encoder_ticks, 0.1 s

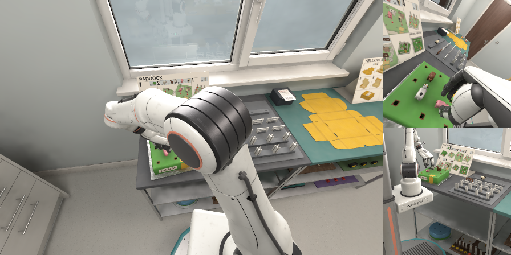R joints -56 28 98 -57 94 111, 434 354 133, 0 2 -100, 33 -94 -2, 27, tips 21 40 177, 34 87 179, 9 89 178, -15 61 80, -31 60 72. Torso joints 540. Base. Camera 18 170 782, 64 9 -76, 14 -99 0
1407,2366,3158,1399,3121,3307,27,21,40,177,34,87,179,9,89,178,-15,61,80,-31,60,72,540,0,0,2048

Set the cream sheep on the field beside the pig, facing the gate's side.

1443,2334,3167,1379,3120,3252,50,21,29,177,34,102,179,9,102,178,-14,57,86,-31,57,79,540,0,0,2048
